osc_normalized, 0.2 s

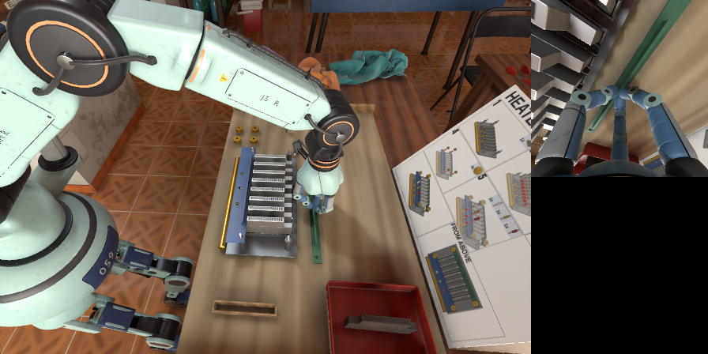R 569 105 36, 0 0 -100, 100 1 0, 1, tips 0 -10 146, 5 5 146, -7 5 146. Base. Camera 488 -250 566, -6 63 -77, 100 5 -3

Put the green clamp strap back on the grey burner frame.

[0.000, 0.000, 0.000, 0.000, 0.000, 0.000, 0.90, 0.000, 0.013, -0.007, -0.017, -0.010, -0.017, 0.018, -0.013, -0.012, 0.000, 0.000, 0.000]
